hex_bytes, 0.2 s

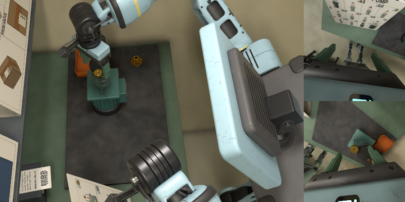R -210 1048 808, 0 100 0, -76 0 66, 80. L -21 877 302, 0 100 0, -22 0 98, 110. Base. Camera 1337, -3 84 54, 100 4 0

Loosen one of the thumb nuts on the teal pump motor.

7F67FC88C80180197E920800800800800800800000800800800
